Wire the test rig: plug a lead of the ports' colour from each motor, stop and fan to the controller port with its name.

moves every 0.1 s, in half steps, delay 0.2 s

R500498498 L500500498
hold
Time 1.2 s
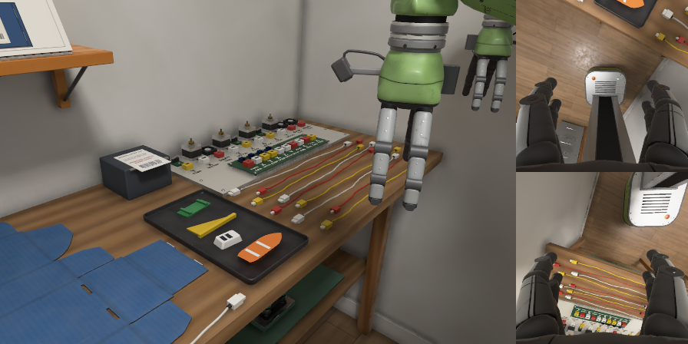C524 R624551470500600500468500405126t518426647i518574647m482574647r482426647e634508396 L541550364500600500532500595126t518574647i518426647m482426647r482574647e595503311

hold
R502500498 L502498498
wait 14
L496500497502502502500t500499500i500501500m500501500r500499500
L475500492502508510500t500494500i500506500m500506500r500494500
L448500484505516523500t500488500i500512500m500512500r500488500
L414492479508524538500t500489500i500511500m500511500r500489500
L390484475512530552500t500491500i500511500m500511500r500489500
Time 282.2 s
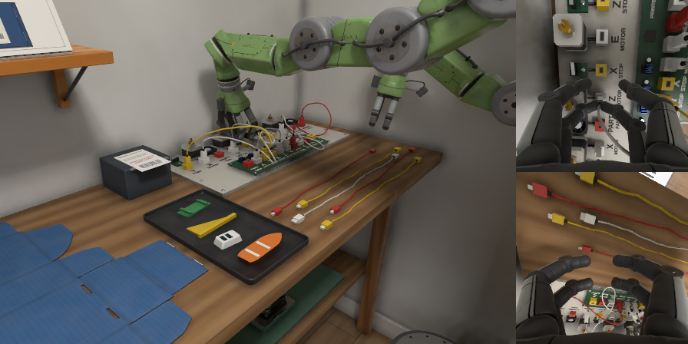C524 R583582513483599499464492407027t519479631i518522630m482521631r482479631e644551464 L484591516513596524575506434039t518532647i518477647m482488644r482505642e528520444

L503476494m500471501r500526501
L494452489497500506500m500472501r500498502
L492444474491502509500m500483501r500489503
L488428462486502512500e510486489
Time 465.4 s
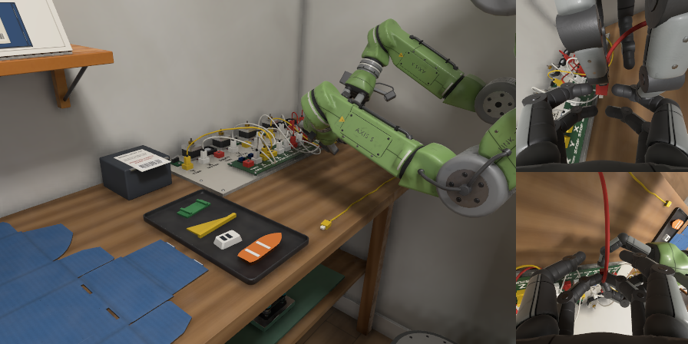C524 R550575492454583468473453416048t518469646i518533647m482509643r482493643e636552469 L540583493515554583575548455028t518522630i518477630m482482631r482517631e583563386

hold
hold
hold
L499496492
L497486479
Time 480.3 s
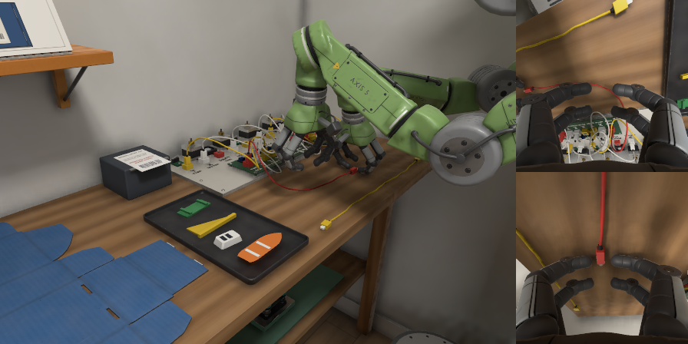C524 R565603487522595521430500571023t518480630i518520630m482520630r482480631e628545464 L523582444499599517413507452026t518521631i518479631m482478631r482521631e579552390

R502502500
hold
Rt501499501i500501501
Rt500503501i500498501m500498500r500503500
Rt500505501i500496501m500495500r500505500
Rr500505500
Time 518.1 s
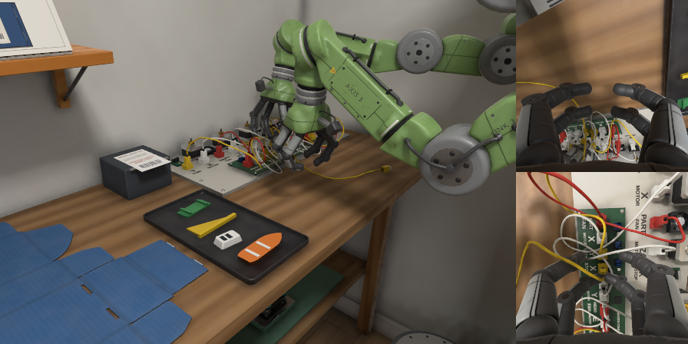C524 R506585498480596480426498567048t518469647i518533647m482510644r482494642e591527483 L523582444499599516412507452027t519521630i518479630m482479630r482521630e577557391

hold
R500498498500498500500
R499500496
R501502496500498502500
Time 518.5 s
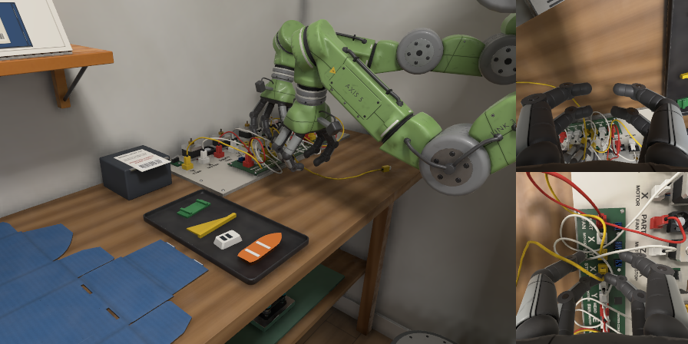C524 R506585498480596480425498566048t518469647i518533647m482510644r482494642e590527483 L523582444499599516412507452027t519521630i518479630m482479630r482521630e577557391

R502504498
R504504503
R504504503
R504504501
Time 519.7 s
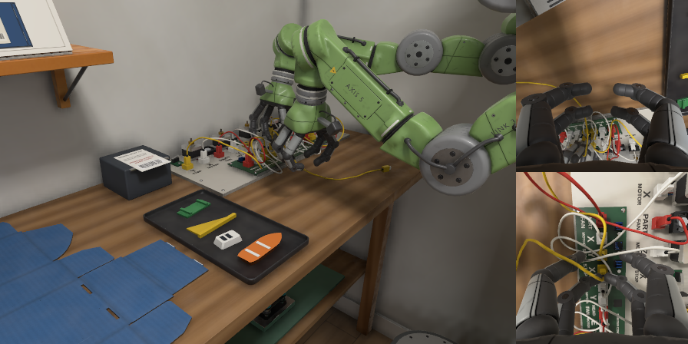C524 R506587498480596480425498566048t518469647i518533647m482510643r482494642e590528483 L523582444499599516412507452027t519521630i518479630m482479630r482521630e577557391

R509538491
R507536493
hold
R507534493
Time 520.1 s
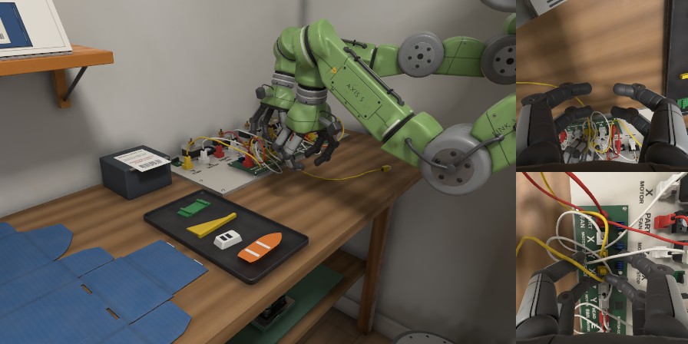C524 R506589498479596481425496566048t518469647i518533647m482510642r482494641e591529483 L523582444499599516412507452027t519521630i518479630m482479630r482521630e577557391

hold
hold
R505520497
R502508498
R502502498
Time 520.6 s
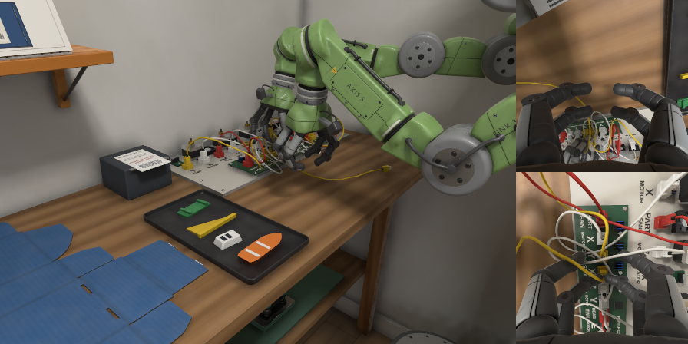C524 R506589498479596482425496566048t518469647i518533647m482510642r482494641e590529483 L523582444498599516412507452027t519521630i518479630m482479630r482521630e577557391

R502498498
hold
hold
R505498497t500501498i500499491m500499492r500501492
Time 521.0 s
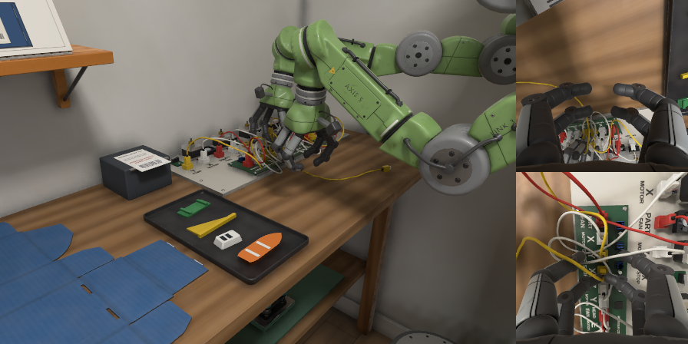C524 R506589498480596480425498566048t518469647i518533647m482510643r482494642e590528483 L523582444499599516412507452027t519521630i518479630m482479630r482521630e577557391

R505496497t500494492i500505492m500534491r500461492
R505488497t500488499i500512501m500545498r500448498
R506476499502500500500t500485502i500515506m500550501r500456505
R514460504505500497500t500490504m500538501r500485507
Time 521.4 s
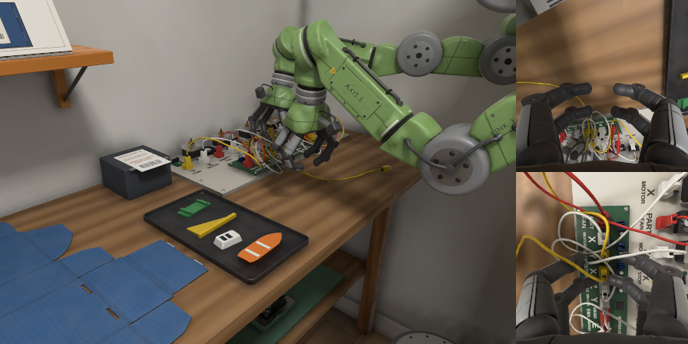C524 R506588497481596480425498566057t518463643i518537641m482533638r482465639e591528483 L523582444499599516412507452027t519521630i518479630m482479630r482521630e577557391

R523442510509498493500m500528500r500503506
R534426517514498488500
R541418524518498487500m500515500r500505502
R542410529519498485500m500511500e503464496
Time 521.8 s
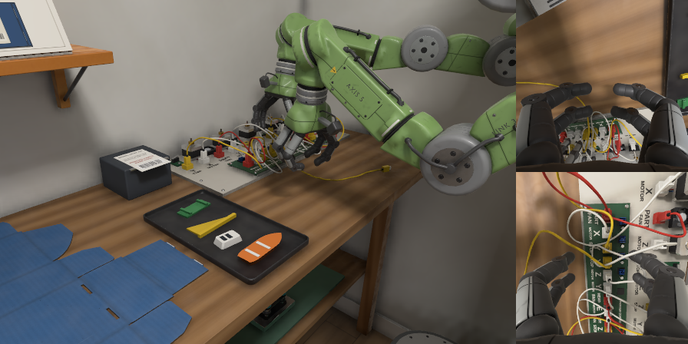C524 R511578499486598485425499566078t518453646i518547646m482558643r482451646e593524482 L523582444499599516412507452027t519521630i518479630m482479630r482521630e577557391

R544412527519500485500m500495502e498466498
R538422518514500486500m500482504e501466496
R529436508509500491500m500481503e499468496
R516462502505500495500m500487502
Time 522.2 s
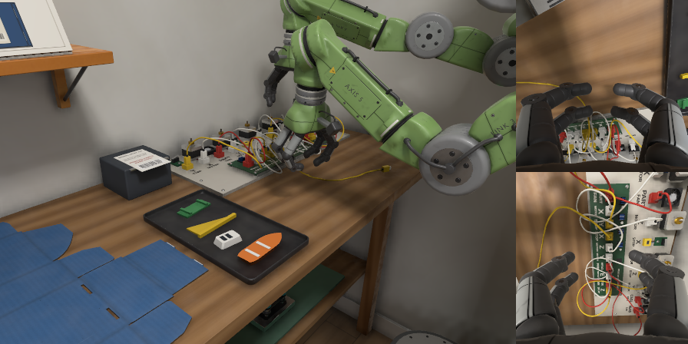C524 R520561505495600497424498565077t518453647i518547646m482560645r482453647e594516481 L523582444499599516412507452027t519521630i518479630m482479630r482521630e577557391

R508486501
hold
hold
R520498503505500505500i500496500m500497500r500503500
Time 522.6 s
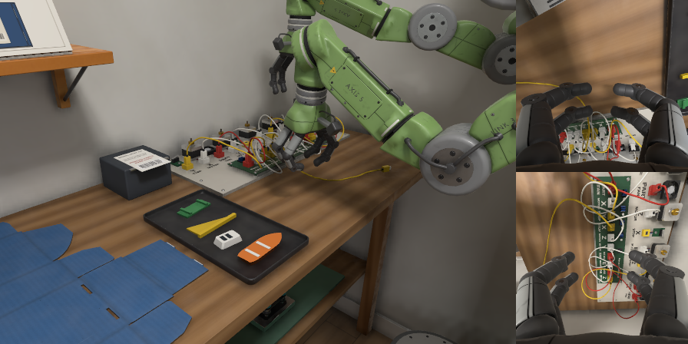C524 R522556505497600499424499565078t518453647i518547646m482547647r482453647e594514481 L523582444499599516412507452027t519521630i518479630m482479630r482521630e577557391

R541496510509500509500t500505497i500491493m500492494r500508493
R559496523514500514500t500510491i500487487m500488488r500512487
R570498531516502515500t500510489i500488486m500488485r500512485e567560488
R580510522515506508500t500512488i500490491m500490490r500511491
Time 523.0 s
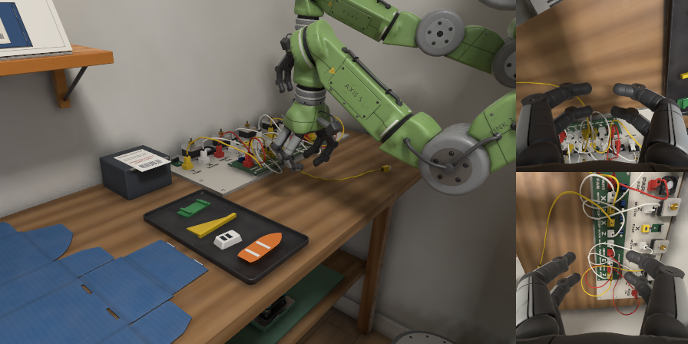C524 R528556508491599505425490565062t518459643i518537640m482538641r482462640e602519479 L523582444499599516412507452027t519521630i518479630m482479630r482521630e577557391

R584526507510510500500t500509492i500490496m500490495r500510496
R580540494505516491500i500494499m500490499r500510499
R575554485502522484500t500503499i500495500m500494500r500506500
R572560481501524480500t500504500i500495500m500495500r500504500
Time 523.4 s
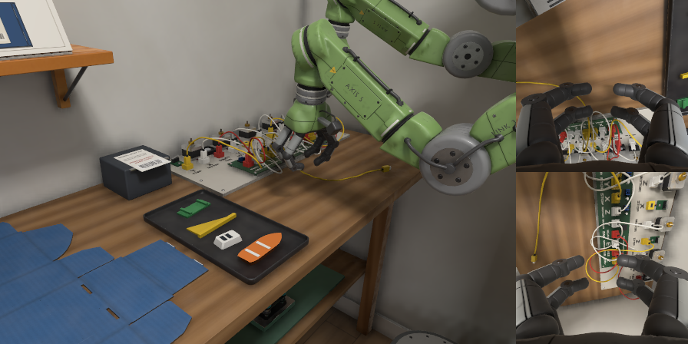C524 R545561510489598514430483569037t518472631i518525631m482525631r482475631e617529474 L523582444499599516412507452027t519521630i518479630m482479630r482521630e577557391

R570560478501524478500t500506500
R570558476502524476500t500504499i500497498m500496498r500504498
R571556472499522478500t500510496i500487493m500486493r500514493
R578562463499522480500t500503500i500499500m500500501r500501500
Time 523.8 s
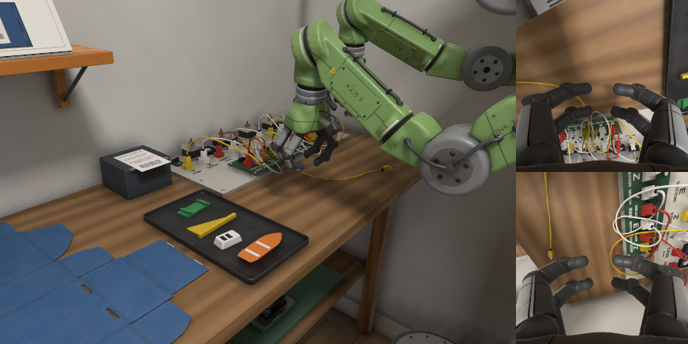C524 R560573506506599515441491580027t518477631i518520630m482520630r482480631e625535470 L523582444499599516412507452027t519521630i518479630m482479630r482521630e577557391

R586570456501522482500t500504499i500494498m500495498r500505498
R586578451500518484500t500498502i500506503m500507503r500493503
R581576450500512488500
R568556452499506492500
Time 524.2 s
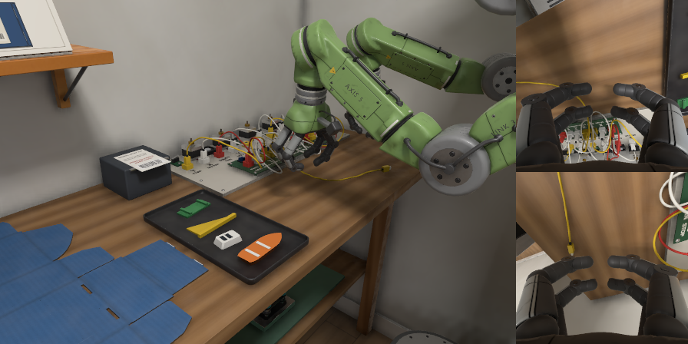C524 R577587497521597514453498588017t518482629i518515628m482515628r482485628e636540465 L523582444499599516412507452027t519521630i518479630m482479630r482521630e577557391

R551532459
R528512476
hold
hold
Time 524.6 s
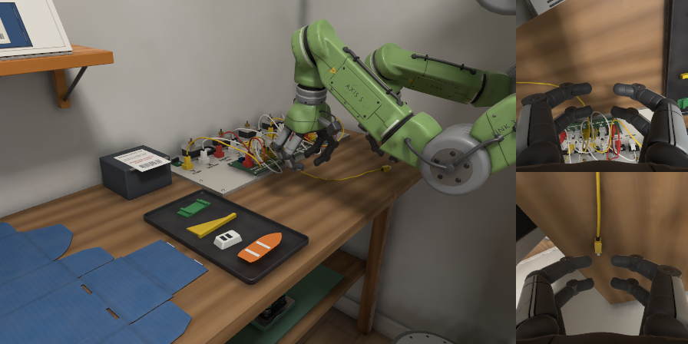C524 R588595489525596513455499589023t518480631i518520630m482520630r482480630e647542462 L523582444499599516412507452027t519521630i518479630m482479630r482521630e576557391

hold
hold
R502508498
R504518501500502500500
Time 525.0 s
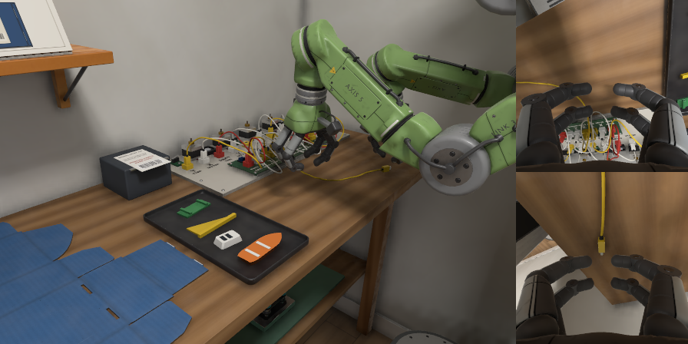C524 R588595489525596513455500589024t518480631i518520630m482520630r482480630e647542462 L523582444499599516412507452027t519521630i518479630m482479630r482521630e576557391

R504526501e502522500
R502530500
R502526500500500502500
R502518500
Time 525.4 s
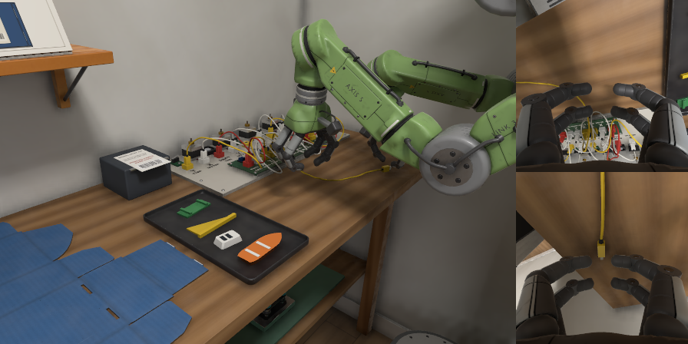C524 R588601489525596512456500590024t518480631i518520630m482520630r482480630e647545462 L523582444499599516412507452027t519521630i518479630m482479630r482521630e576557391

R502514498
R500510498
hold
hold
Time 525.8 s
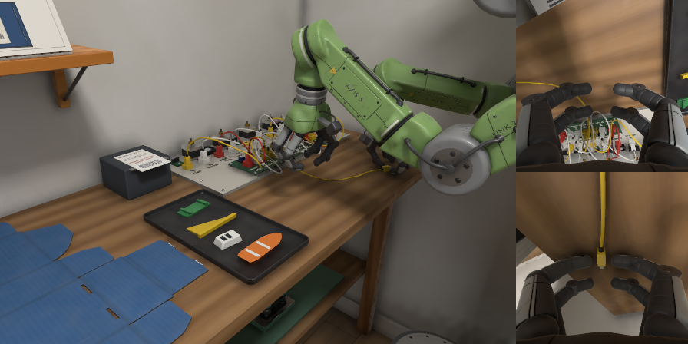C524 R588604489524596512456500590023t518480630i518520630m482520630r482480630e647547462 L523582444499599516412507452027t519521630i518479630m482479630r482521630e576557391

Ri500500501
hold
Rt500503501i500498501m500497500r500502500
Rt500505500i500496500m500495500r500505500
hold
Rt500503500i500496500m500495500r500505500
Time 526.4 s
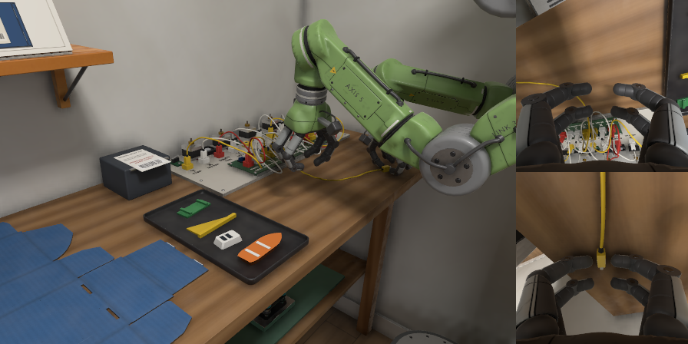C524 R588604489524596512456500590021t518482630i518519630m482519630r482481630e647547462 L523582444499599516412507452027t519521630i518479630m482479630r482521630e576557391

Ri500496501m500495500r500505500
Rt500502501i500496501m500495500r500505500
Rt500503501i500496501m500495500r500505500
Ri500496500m500495500r500505500
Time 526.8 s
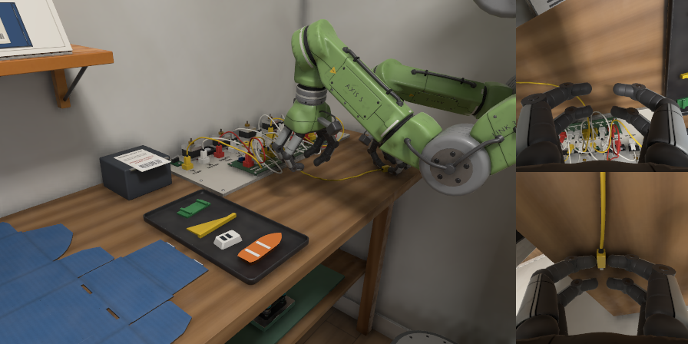C524 R588604489524596512456500590011t518486630i518513630m482512630r482488630e647547462 L523582444499599516412507452027t519521630i518479630m482479630r482521630e576557391

Rt500503500i500495500m500495500r500505500
Rt500498500i500501500m500495500r500505500
Rt500501500i500498499m500498499r500501499
Rt500504498i500494497m500495496r500505496
